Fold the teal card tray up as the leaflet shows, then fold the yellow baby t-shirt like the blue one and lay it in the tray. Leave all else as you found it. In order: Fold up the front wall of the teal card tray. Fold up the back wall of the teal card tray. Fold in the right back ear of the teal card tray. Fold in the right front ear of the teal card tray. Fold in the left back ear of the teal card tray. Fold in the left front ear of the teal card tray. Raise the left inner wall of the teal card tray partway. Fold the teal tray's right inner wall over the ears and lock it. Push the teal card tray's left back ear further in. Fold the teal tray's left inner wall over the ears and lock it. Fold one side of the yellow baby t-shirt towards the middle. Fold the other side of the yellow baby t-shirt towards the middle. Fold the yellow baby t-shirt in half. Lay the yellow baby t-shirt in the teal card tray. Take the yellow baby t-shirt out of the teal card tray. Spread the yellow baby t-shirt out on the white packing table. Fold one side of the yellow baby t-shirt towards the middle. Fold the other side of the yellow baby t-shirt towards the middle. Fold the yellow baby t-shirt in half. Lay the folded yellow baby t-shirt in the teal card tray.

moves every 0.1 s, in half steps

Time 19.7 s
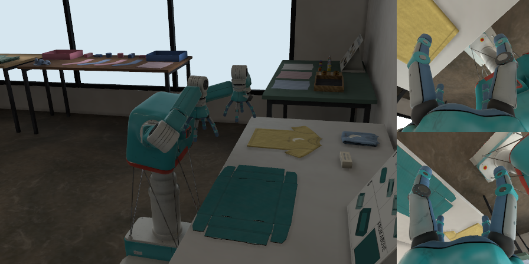C521 R494653645500600501527499596126t500427623i572500623m500572623r428500623e460635592 L543657712500600499472499404126t500573623i573500623m500427623r427500623e552636777

R498498500 L498498500
R498492500 L498492500
R496480501e492482502 L496480501e497478505
R496466501500500498500e490466502 L496464501500500498500e491460506
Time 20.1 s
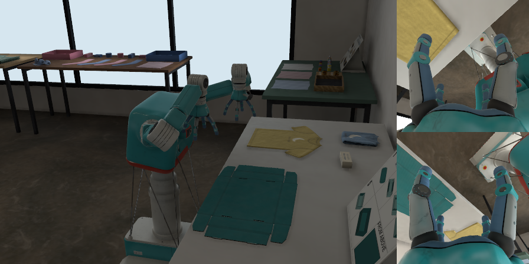C521 R494650645500600501527499596126t500427623i572500623m500572623r428500623e460634592 L543655712500600499472499404126t500573623i573500623m500427623r427500623e552635777

R494454501e490456502 L496452501e489450507
R496446501e493452504 L496446501e488446503
R500448500e495452505 L498448500e488448503
R500454502e495456503 L498454500e491452504
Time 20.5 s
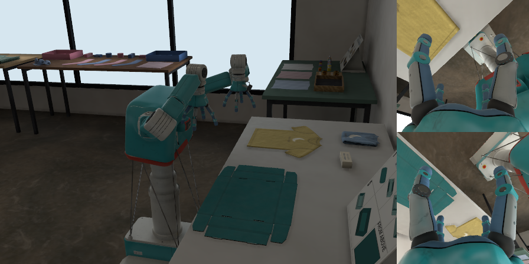C521 R494639645501600500527499596126t500427623i572500623m500572623r428500623e458623593 L543644712501600499472499404126t500573623i573500623m500427623r427500623e549623778

R498454500e495456503 L498456500e491454504
R498456500e495458503 L498456500e493456504
R498458500e494460501 L498458500e492456502
R498460500e494460501 L500460500e493458504
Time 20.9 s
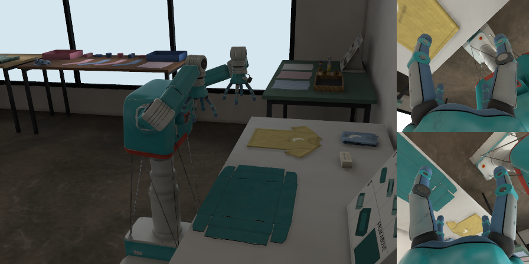C521 R494630645501600501527499596126t500427623i572500623m500572623r428500623e457614594 L543635712501600499472499404126t500573623i573500623m500427623r427500623e547613778

R498460500e494460501 L500458500e493458504
R500458500e497458503 L500458500e493456504
R500458500e497458503 L498458500e495456503
R500464500e494458501 L498464500e495460505
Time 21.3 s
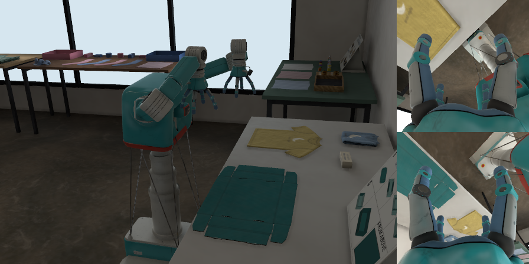C521 R494622645501600501527499596126t500427623i572500623m500572623r428500623e456605594 L543626712501600499472499404126t500573623i573500623m500427623r427500623e546603779

R500476500e494468500 L500476500e497470505
L500490502500500502500e499484504
R498496500500500502500 Le500498502
hold
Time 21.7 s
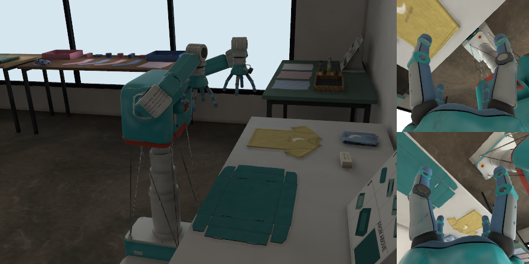C521 R494620645500600501527499596126t500427623i572500623m500572623r428500623e456601594 L543625712500600499472499404126t500573623i573500623m500427623r427500623e545599780

hold
hold
hold
B500500496
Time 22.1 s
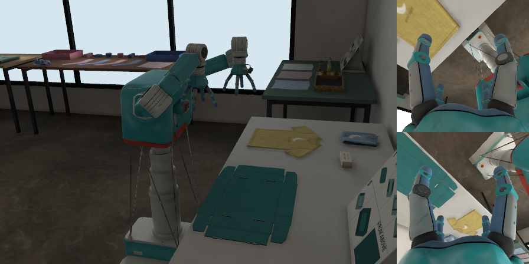C521 R494620645500600501527499596126t500427623i572500623m500572623r428500623e456601594 L543625712500600499472499404126t500573623i573500623m500427623r427500623e545599780

B500500489
B500500479
L496496499 B500499471
B500498464
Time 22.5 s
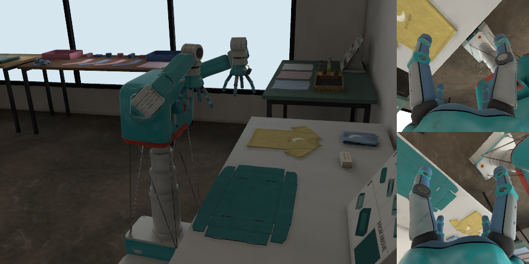C521 R488620643500600501533499594126t500427623i572500623m500572623r428500623e449601594 L542625707500600499466499406126t500573623i573500623m500427623r427500623e548599775

B500497458
B500496451
R498498499 L500498498 B500494446
B500493441
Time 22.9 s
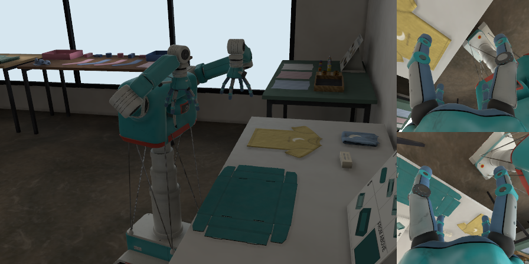C521 R475620638500600501547499588126t500427623i572500623m500572623r428500623e429601596 L537625693499600499452499412126t500573623i573500623m500427623r427500623e553599761

B500490436
B500488431
L498496500 B501486427
R498498500 B501483424
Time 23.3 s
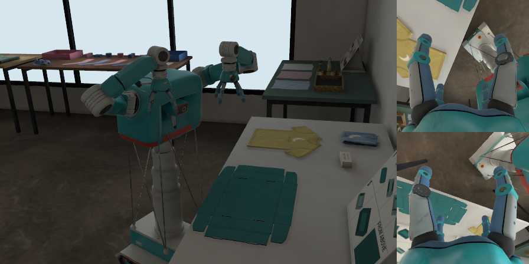C521 R454620636500600501565499576126t500427623i572500623m500572623r428500623e402601603 L527625676499600500435499424126t500573623i573500623m500427623r427500623e557599739

B502481423
B503479418
R496496501 L496498501 B505476420
B505473427
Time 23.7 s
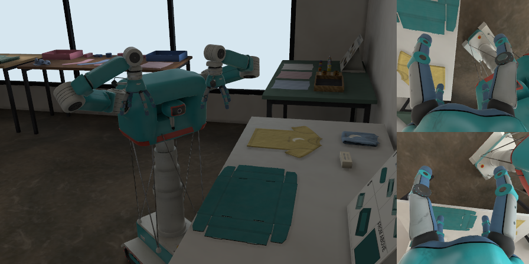C521 R429620638500600501583499556126t500427623i572500623m500572623r428500623e371601620 L510625657499600500417499444126t500573623i573500623m500427623r427500623e555599712

B505470431
B504467438
B503465438
B503462436
